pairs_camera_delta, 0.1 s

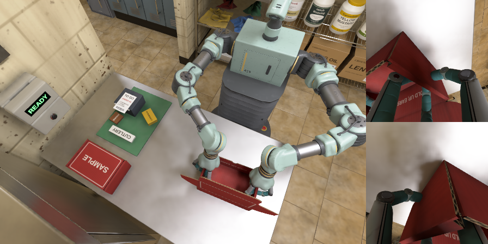R 104 236 963, -6 70 71, 90 35 -26, 5, tips 0 -18 132, 2 3 131, -8 4 130. L 297 295 880, -9 72 69, 89 37 -27, 4, tips 0 16 132, 4 -5 133, -6 -5 133. Base. Camera 985, -7 -48 -88

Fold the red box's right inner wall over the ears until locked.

R: position x=-12 y=-9 z=+9 rotation rx=+0.2 ry=+0.1 rz=+0.4 grip=+4 thumb thumb_x=+0 thumb_y=+17 thumb_z=-13 index index_x=-21 index_y=-14 index_z=-23 middle middle_x=+21 middle_y=-11 middle_z=-20 | L: position x=-9 y=-9 z=+7 rotation rx=-0.1 ry=+0.2 rz=-0.1 grip=+8 thumb thumb_x=+0 thumb_y=-18 thumb_z=-14 index index_x=-23 index_y=+16 index_z=-26 middle middle_x=+22 middle_y=+14 middle_z=-25 | base forward=+0 left=+0 turn_left=+0.0
